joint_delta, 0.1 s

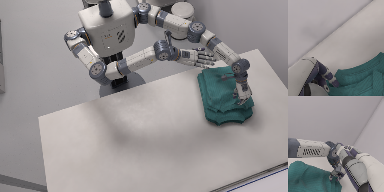R joints 100 -5 -68 66 86 -56 22, 545 263 383, -2 39 -92, 55 77 31, 30, tips 55 104 74, 27 144 97, 5 154 102, -18 145 97, -40 123 85. L joints 88 38 -89 28 102 -54 -22, 762 469 126, 0 0 -100, -99 12 0, 15, tips 15 -25 124, 15 -68 125, 6 -43 73, -10 -40 66, -21 -39 59. Torso joints 636. Base. Camera 1057 -245 1333, -43 18 -89, 46 89 -4

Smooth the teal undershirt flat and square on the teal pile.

R500500500500500500500499t500500500i500499501m500499501r500500500l500500500 L500500500500500500500504t500503501i500498501m500500501r500500501l500500501 B500500500
